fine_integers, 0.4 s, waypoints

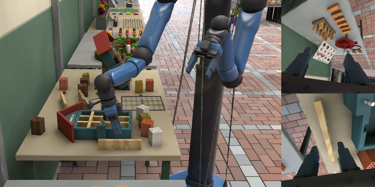R 609 -191 102, -13 23 -96, -88 -48 0, 42. L 555 133 405, 69 -12 -71, 17 99 0, 72. Base. Camera 1761 509 797, -83 -43 -36, -46 89 2
60881,-19126,10183,-25697,15231,3502,4201,55505,13321,40538,2005,23530,-836,7214,0,0,0

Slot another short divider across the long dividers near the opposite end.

60925,-18970,8184,-25770,15005,3472,4201,55465,13266,40559,2004,23535,-813,7214,-16,0,1
